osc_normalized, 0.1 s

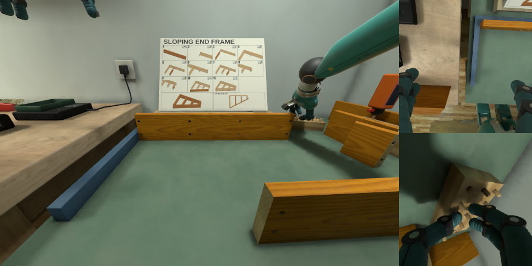R 751 -431 63, 54 -42 -73, 84 31 45, 8, tips 0 -13 144, 12 12 146, -12 12 146. L 528 281 343, 0 0 -100, 0 -100 0, 126, tips 0 75 145, 12 -74 147, -12 -74 147. Base. Head 0 25. Camera 198 0 233, 91 0 -42, 0 -100 0

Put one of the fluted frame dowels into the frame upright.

[0.000, 0.005, -0.010, 0.000, 0.000, 0.000, 0.84, 0.000, 0.000, 0.000, 0.000, 0.000, 0.000, 0.000, 0.000, 0.000, 0.000, 0.000, 0.000, 0.000, 0.000, 0.000, -1.00, 0.000, 0.000, 0.000, 0.000, 0.000, 0.000, 0.000, 0.000, 0.000, 0.000, 0.000, 0.000, 0.000, 0.000]
